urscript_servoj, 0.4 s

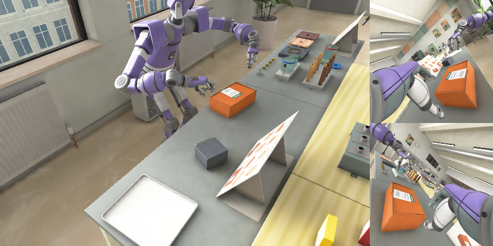R joints 42 55 -11 121 86 -46 -26, 487 -153 176, 30 40 -87, 52 69 50, 35, tips 15 22 124, 23 72 125, 6 72 125, -10 40 66. L joints 37 75 -12 107 130 -43 -64, 485 258 178, 27 -42 -87, -47 73 -50, 88, tips 15 5 124, 23 -99 125, 7 -99 125, -10 -40 66. Torso joints 367. Base. Camera 1268 -1080 925, -57 54 -62, 71 70 -3
servoj([0.7344, 0.9549, -0.1977, 2.1201, 1.4991, -0.8022, -0.4580]) # right
rq_move(161) # right
set_thumb([0.015, 0.022, 0.124]) # right
set_index([0.023, 0.072, 0.125]) # right
set_middle([0.006, 0.072, 0.125]) # right
set_ring([-0.010, 0.040, 0.066]) # right
servoj([0.6461, 1.3068, -0.2041, 1.8629, 2.2720, -0.7518, -1.1222]) # left
rq_move(20) # left
set_thumb([0.015, 0.005, 0.124]) # left
set_index([0.023, -0.099, 0.125]) # left
set_middle([0.007, -0.099, 0.125]) # left
set_ring([-0.010, -0.040, 0.066]) # left
set_torso([0.367])
set_base([0.000, 0.000, 0.0000])

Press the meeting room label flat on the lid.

set_thumb([0.016, 0.021, 0.124]) # right
set_index([0.023, 0.071, 0.125]) # right
servoj([0.7215, 1.2685, -0.2723, 1.8934, 2.1957, -0.7280, -1.0562]) # left
set_thumb([0.015, 0.006, 0.124]) # left
set_index([0.023, -0.098, 0.125]) # left
set_ring([-0.010, -0.040, 0.065]) # left
set_base([0.000, 0.000, 0.0001])
